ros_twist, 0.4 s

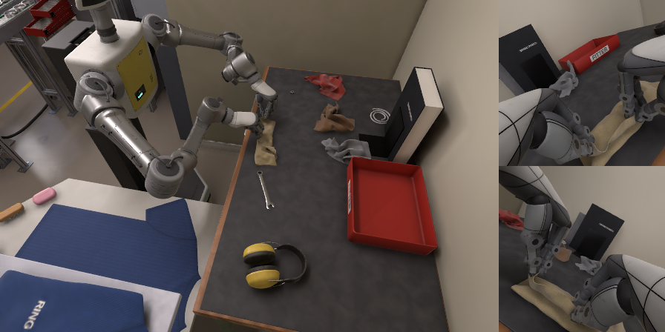R 616 -37 970, 37 18 -91, 92 10 39, 0, tips 17 44 135, 25 55 136, 7 51 136, -11 52 132. L 633 61 981, 7 -20 -98, -95 29 -13, 0, tips 17 -45 135, 26 -54 136, 6 -50 135, -11 -51 131. Base. Camera 775 -879 1820, -14 61 -78, 98 22 -1

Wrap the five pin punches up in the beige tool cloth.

right_twist: {linear: {x: -0.005, y: -0.001, z: -0.016}, angular: {x: 0.03, y: -0.09, z: 0.05}}
right_gripper: {position: 0.000}
right_thumb: {thumb_x: 0.000, thumb_y: 0.000, thumb_z: 0.000}
right_index: {index_x: 0.000, index_y: 0.000, index_z: 0.000}
right_middle: {middle_x: 0.000, middle_y: 0.000, middle_z: 0.000}
right_ring: {ring_x: 0.000, ring_y: 0.000, ring_z: 0.000}
left_twist: {linear: {x: -0.024, y: 0.008, z: -0.019}, angular: {x: -0.08, y: -0.30, z: 0.14}}
left_gripper: {position: 0.000}
left_thumb: {thumb_x: 0.000, thumb_y: 0.000, thumb_z: 0.000}
left_index: {index_x: 0.000, index_y: 0.000, index_z: 0.000}
left_middle: {middle_x: 0.000, middle_y: 0.000, middle_z: 0.000}
left_ring: {ring_x: 0.000, ring_y: 0.000, ring_z: 0.000}
cmd_vel: {linear: {x: 0.000, y: 0.000}, angular: {z: 0.000}}
